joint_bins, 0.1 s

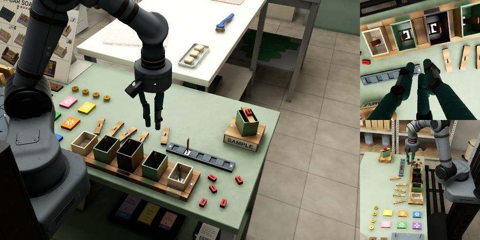R joints -40 86 17 113 -16 58 -93, 399 -132 163, -1 0 -100, -51 86 0, 21. Torso joints 793. Base. Camera -326 -527 847, 71 31 -63, 42 -91 3

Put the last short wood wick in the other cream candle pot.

137 118 140 113 127 131 128 42 128 128 128 128
